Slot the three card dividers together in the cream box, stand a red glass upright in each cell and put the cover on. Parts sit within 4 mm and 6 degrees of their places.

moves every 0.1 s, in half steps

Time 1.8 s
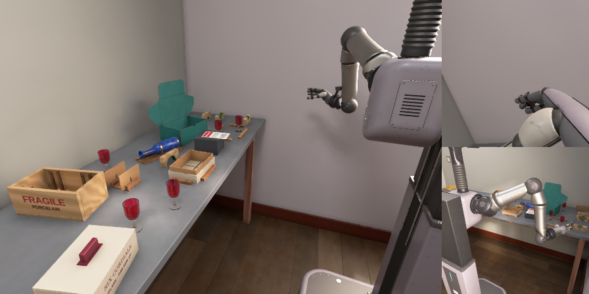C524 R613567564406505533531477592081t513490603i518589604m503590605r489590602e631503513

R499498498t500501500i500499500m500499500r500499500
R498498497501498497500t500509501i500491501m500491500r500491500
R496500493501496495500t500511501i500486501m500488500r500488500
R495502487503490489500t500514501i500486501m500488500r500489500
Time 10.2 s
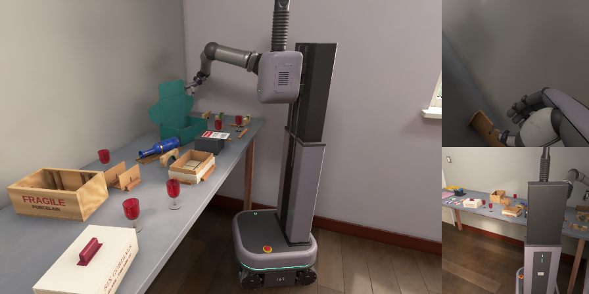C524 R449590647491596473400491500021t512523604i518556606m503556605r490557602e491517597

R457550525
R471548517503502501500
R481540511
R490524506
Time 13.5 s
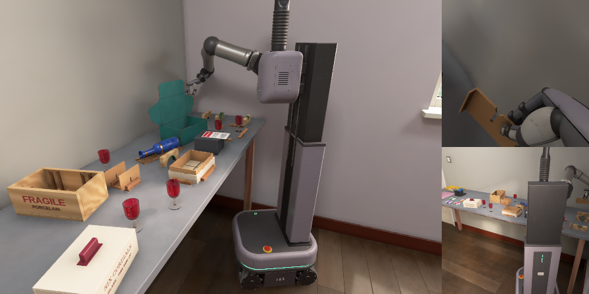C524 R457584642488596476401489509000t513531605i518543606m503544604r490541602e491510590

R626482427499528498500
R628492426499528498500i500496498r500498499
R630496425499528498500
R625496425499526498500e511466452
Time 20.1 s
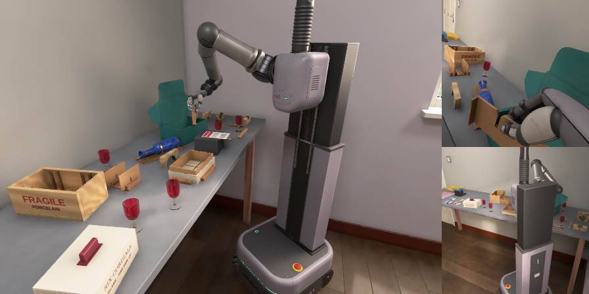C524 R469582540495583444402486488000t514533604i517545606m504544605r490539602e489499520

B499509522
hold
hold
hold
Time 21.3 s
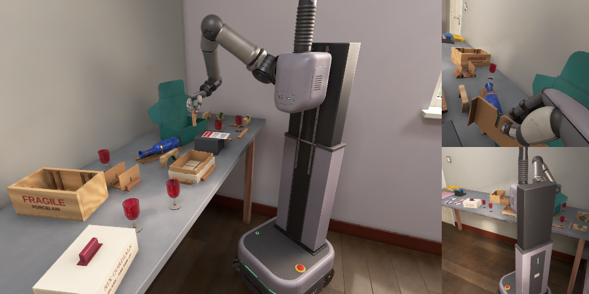C524 R469582537496583444402486486000t514533604i517545606m504544605r490539602e493492522

Re541450578
R498498489
R494498478500502500500e523476524
R483498454500504500500e516482491
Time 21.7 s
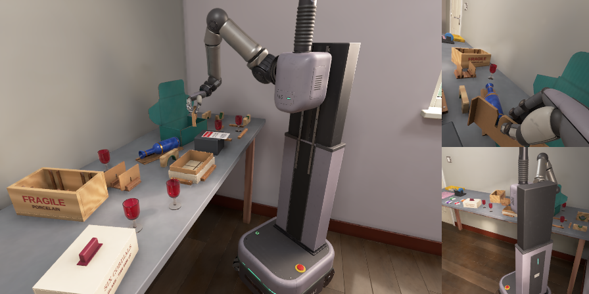C524 R469582535496583444402486487000t514533604i517545606m504544605r490539602e498486531

R473498430500508500500
R464498403501510502500
R462500383501514502500
R461500370501514502500t500514494m499500500
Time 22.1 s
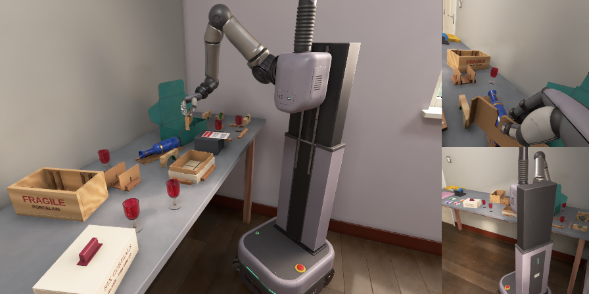C524 R463582521493583444401486492000t514533604i517545606m504544605r490539602e501483525

R466500362501516502500
R473498358499516503500
R484498357498518501500
R499498355498518501500e545498391
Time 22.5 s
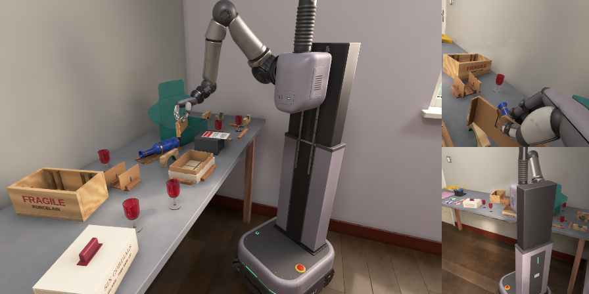C524 R458582499487582445401485501000t514533604i517545606m503544605r490539602e505481512

R513498356498518501500
R534500360499518503500t499514495m501497499
R552502366499520503500e577502402
R564510379501518502500e567504424
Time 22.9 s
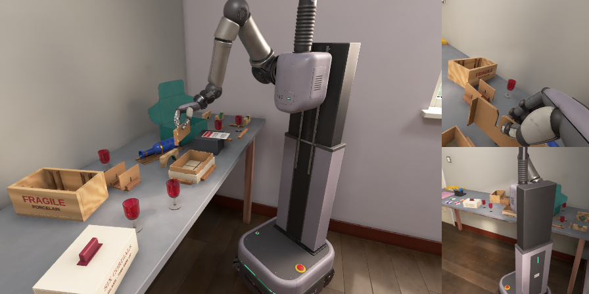C524 R463582477481582446402484511000t513533604i517545606m504543605r490539602e515481494

R567518392501518502500e548508447
R557536416500514500500e508522463
R544552437e473538474
R527556463e458544483
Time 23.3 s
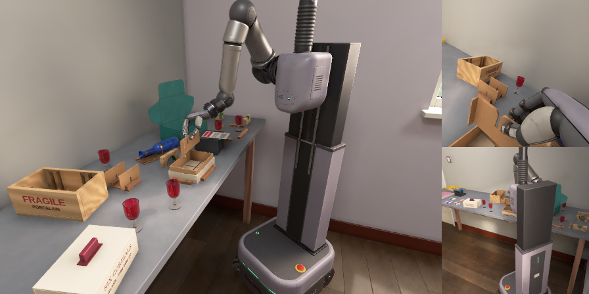C524 R471588464477582448403483517000t513533604i517545606m504543605r490539602e519484487

R513548483e461540485
R506530494e476528491
Re488516495
hold
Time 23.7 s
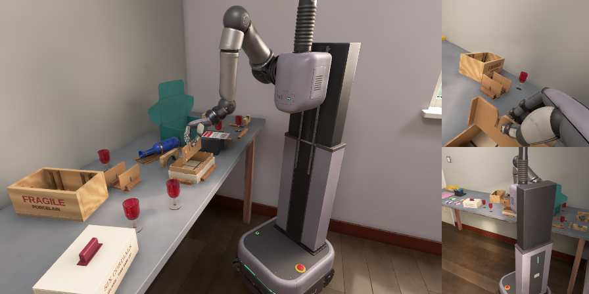C524 R472593462477582448403484518000t513533604i517545606m504543605r490539602e514489485

R502500499500502500500
hold
hold
hold
R500504500504500500500e494502501
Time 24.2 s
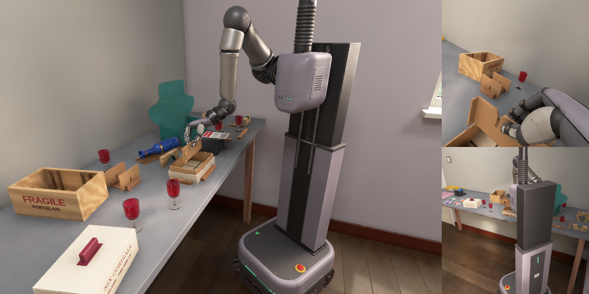C524 R472593462476582448403484519000t513533604i517545606m504543605r490539602e514489485

R499508498507500500500e490504503
R499516498509500499500e485510502
R498520497507500500500e482514501
R498522497e481520499
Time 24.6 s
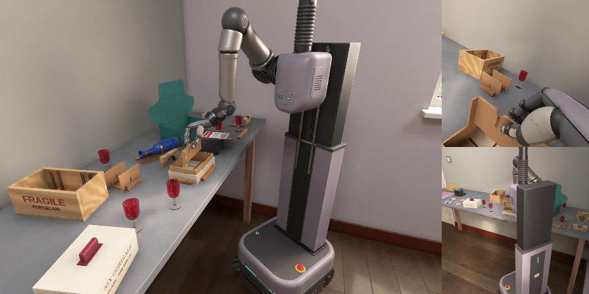C524 R472595462476584451403483518000t513533604i517545606m504543605r490539602e512490485

R498522497500500500500
R500520500497500502500
R504516502493500504500
R505512504
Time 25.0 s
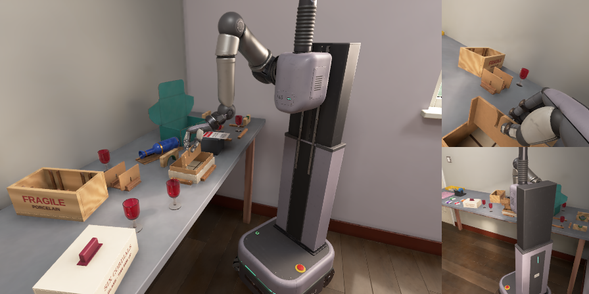C524 R472598462476584451403483518000t513533604i517545606m504543605r490539602e509494485

hold
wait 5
R500500500
hold
hold
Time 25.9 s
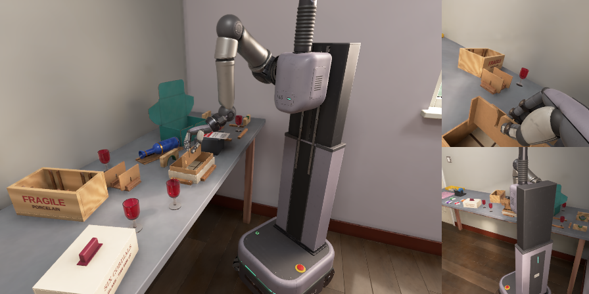C524 R472599462475583449403482519000t513533604i517545606m504543605r490539602e508496484

hold
R503506501497500499500
R503514501496502500500
R504524502
R503532501496502500500
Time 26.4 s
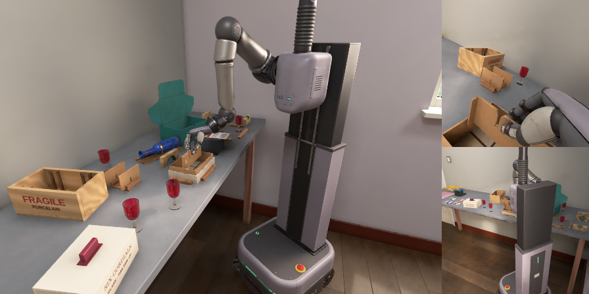C524 R472601462475582448403482519000t513533604i517545606m504543605r490539602e507498484

R503536501
R502536499
R503530501
R502522499t500511496i500492497m500498498r500498499
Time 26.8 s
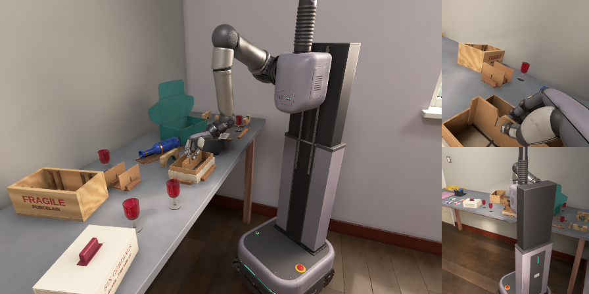C524 R472607463475581447404483520000t513533604i517545606m504543605r490539602e504504482

Rt500504499i500497499m500499499r500499500
Rt500499500i500501500m500501500r500501500
Rt500498500i499502500m500502501r500502500
R503498501t500497500i500503500m500504501r500504500
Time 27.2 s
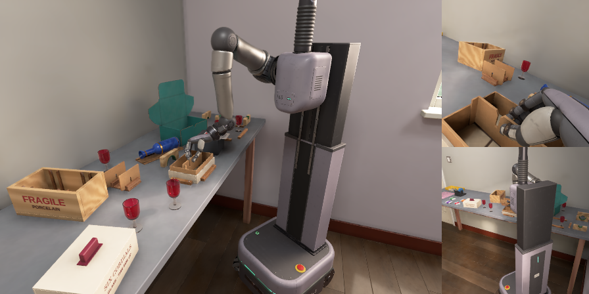C524 R472608462475581447404483520002t514531605i518547606m504544605r489540602e503505482

Rt500496500i500504500m500505500r500505500
Rt499492500i500508500m500510500r500514500
Rt499495500r500513500
hold
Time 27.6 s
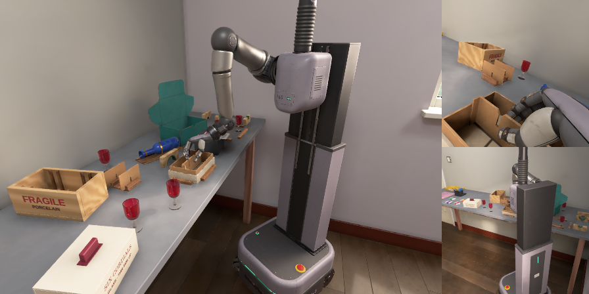C524 R472608463475581447404483520017t513524605i517554606m504553605r489552602e503505482

hold
R500498500t500505500i500495500m500497500r500497500
R498498501t500507500i500493500m500495500r500495500
Ri500492499m500495500r500494500
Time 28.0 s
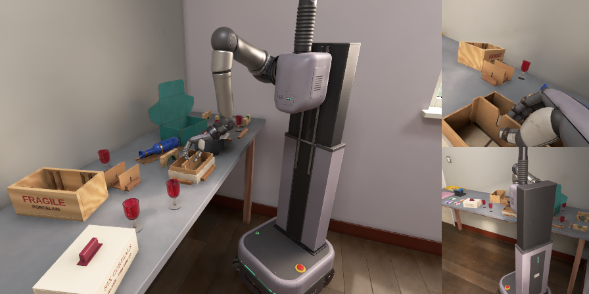C524 R472608463475581447404483520013t513527605i517552606m504552605r489553602e503505482

Rt500506500i500492499m500495500r500494500
Rt500505500i500493500m500495500r500494500
R500500500t500502500i500497500m500495500r500494500
Rt500500499i500500499m500495500r500495500
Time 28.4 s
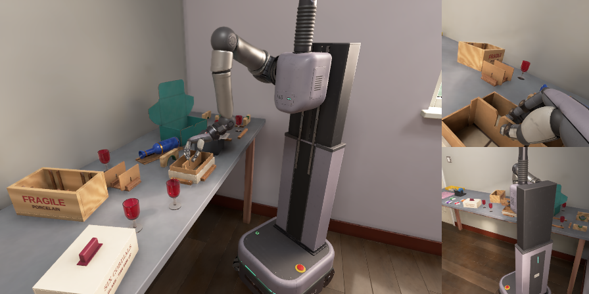C524 R472608463475581447404483520003t513531605i517546606m504546606r489546603e503505482

Rt500505499i500496499m500500499r500493500
Rt500510497i500493498m500500499
Rt501513496i500491497m500499499
R502498499t501514495i499489496m500498499
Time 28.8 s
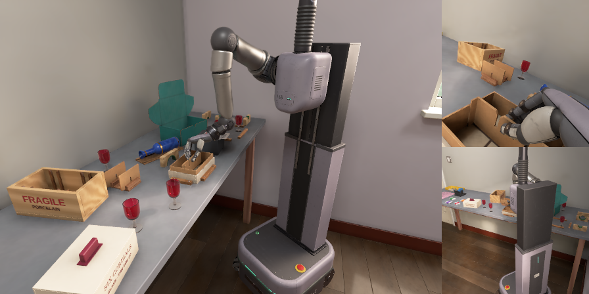C524 R472608463475581447404483520000t513532605i518546606m504545605r489540603e503505482

R502496499i499490496r501498499
R502492499t500513495
R503492498
R505496497
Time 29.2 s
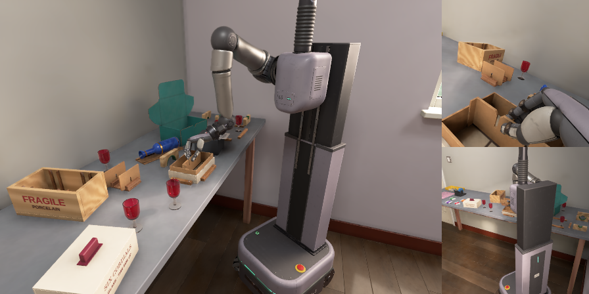C524 R472608463475581447404483520000t513533605i518545606m504544604r489540603e503504482

R505502497
R506506499
hold
Rt500510497i499493498
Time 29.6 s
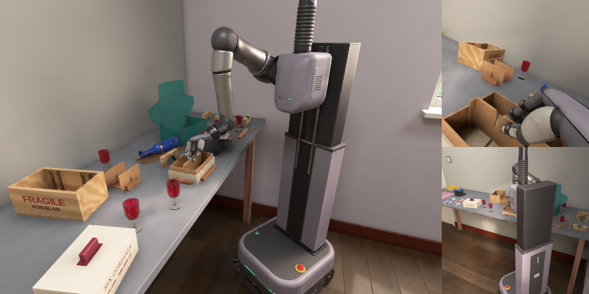C524 R472608463475581447404483520000t513533605i518545606m504544604r490540603e503505482

R502500499t500503499i500498499m500499500r500499500
R502498499t500499500i500501500m500501500r500501500
Rt500498500i500502500m500502500r500502500
Rt500497500i500503500m500504500r500504500
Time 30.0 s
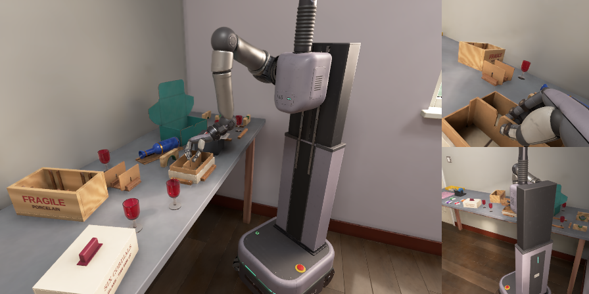C524 R472608463475581447404483520003t514531605i518547606m504545604r489541603e503505482

Rt500496500i500504500m500505500r500505500
Rt500493499i500509499m500508500r500513500
Ri500507499r500511499
R500498500t499496500m500505501r500509499
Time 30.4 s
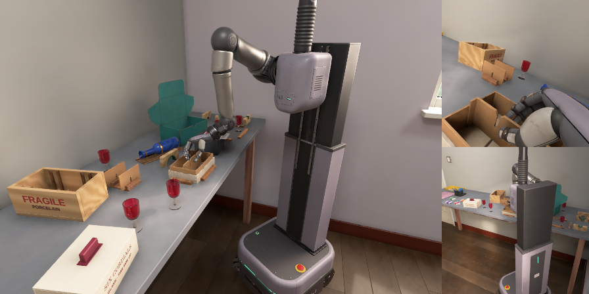C524 R472608462475581447404483520016t513525604i518554605m504552604r489552603e504505482

Ri500501500
hold
R502492499
R503482501
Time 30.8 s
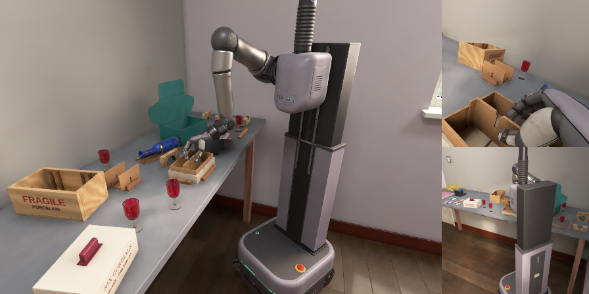C524 R472608462475581447404483520020t513523605i518555605m504555605r489556602e504505482

R498460497
R489432493
R464418482
R432420466503500498500
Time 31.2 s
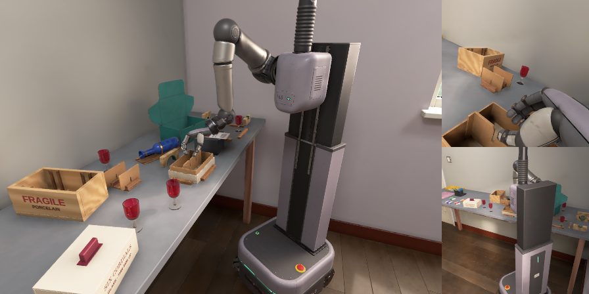C524 R470600461475581447404483520020t512523605i518555605m504555605r489556602e506497485

R400438452505502497500e521454520
R379458439504504495500e507484505
R367474434504504495500
R366486432504504495500
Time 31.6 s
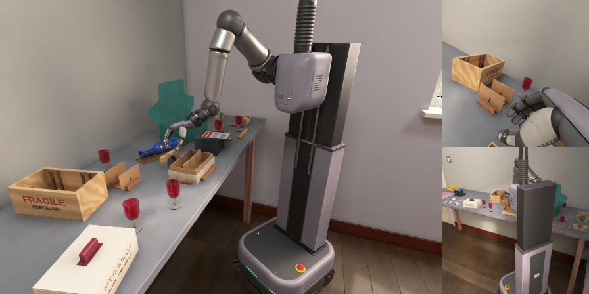C524 R453592453476583450403484521020t512523605i518555605m504555605r489556602e508492487

R365494435506504494500
R369498437507504496500
R379506439505504497500
R393516444505502497500
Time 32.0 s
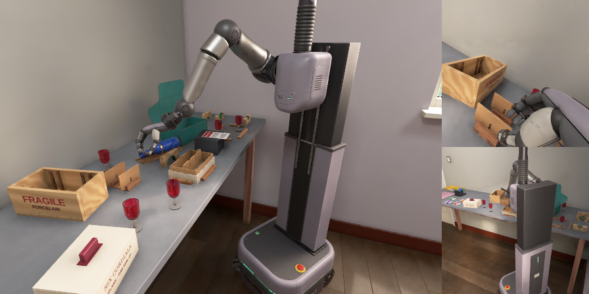C524 R435592445477585453404486523020t512523605i518555605m504555605r489556602e506501482

R420526454
R451532471
R478530485
hold
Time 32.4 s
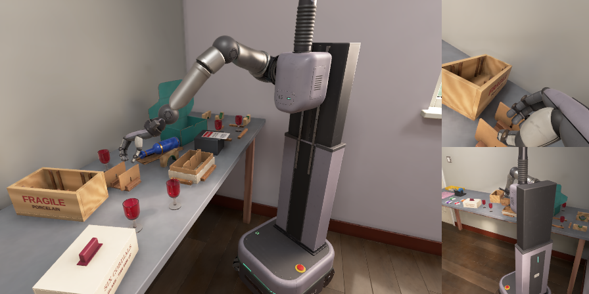C524 R422597438478586454403488523020t512523605i518555605m504555605r489556602e504513477

hold
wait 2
R502498499
hold
hold
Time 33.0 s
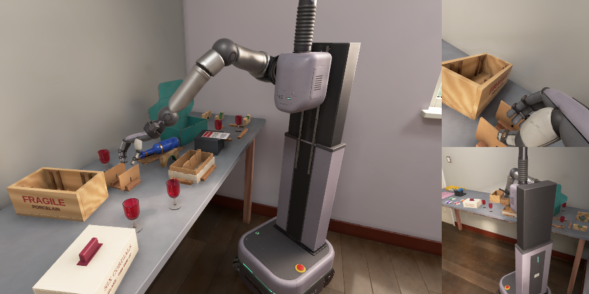C524 R421598438478586454404487523020t512523605i518555605m504555605r489556602e504514477

R503508501500502500500
R503520501
R503534501
R501542502500504500500t500506500i500495500m500496500r500496500
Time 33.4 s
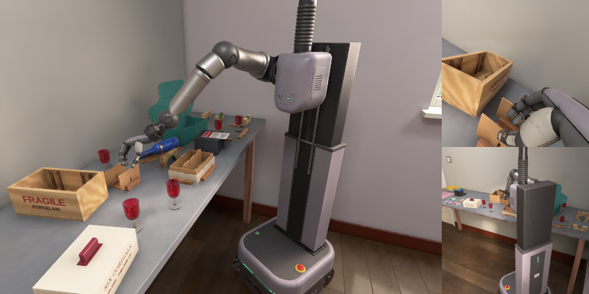C524 R421600438477586454404487524020t512523605i518555605m504555605r489556602e504516476

R502544503t500507500m500495500r500495500
R501538502t500507500i500494500m500495500r500495500
R503524501t500506500i500494500m500495500r500495500
Rt500506500i500494500m500495500r500495500
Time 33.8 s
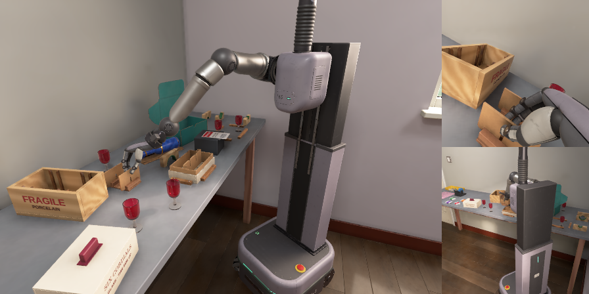C524 R421607438477586455404487525005t513531605i518548606m504548605r489549602e503522476

Rt500506500i500494500m500495500r500495500
Rt500502500i500498500m500495500r500495500
Rt500507497i499495498m500499499r500493500
Rt502518492i499489495m500497497
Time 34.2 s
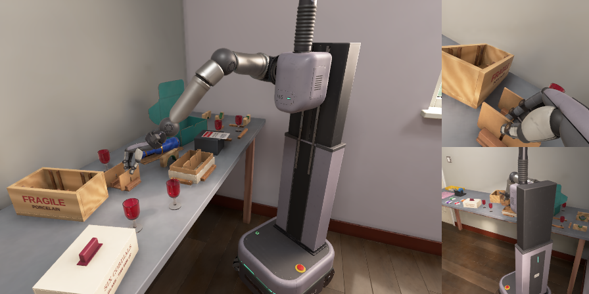C524 R421607438477586455404487525000t513533605i518546606m504545605r489543603e503522476

Rt503527487i499485493m500495496
Rt503528486i499483492m500494497r501495498
Rr501494497
Re492496509
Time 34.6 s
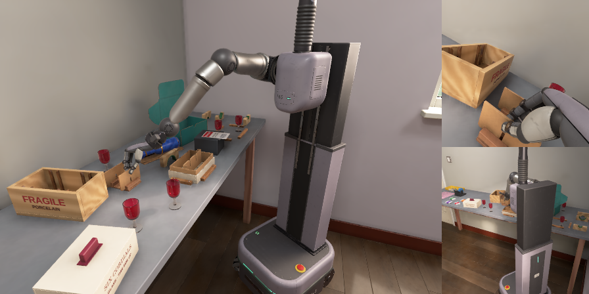C524 R421607438477586455404487525000t513535605i516546606m503545604r489542603e503522476

Rt502526487e481490523
Re467490535
Re462490543
Re457492553
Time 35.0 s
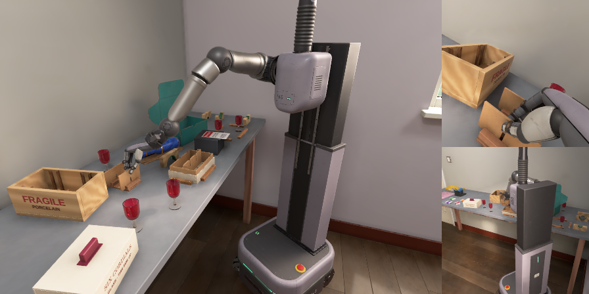C524 R421607438477586455404487525000t513535605i515546606m503544604r488541603e499521480

Re452498560
Re450504566
Re451512570
R500492500t501526487e462510559
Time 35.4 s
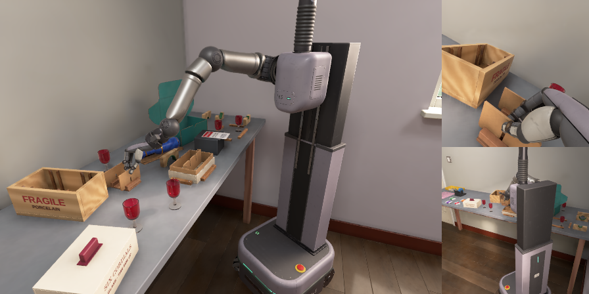C524 R421607438477586455404487525000t513535605i515546606m503544604r488542603e492520489

R500482500
R501462502499502498500
R504434500
R514412504500510500500
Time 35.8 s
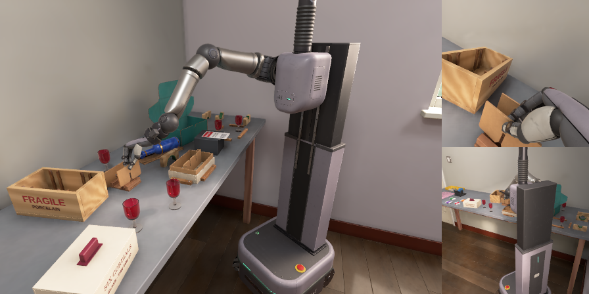C524 R421602438477586455404488526000t513535604i515546606m503544604r489540602e489518495

R527400507500522500500
R540406514500534500500t501525487i502481491r501497499
R551422516500542500500
R558442520500548500500
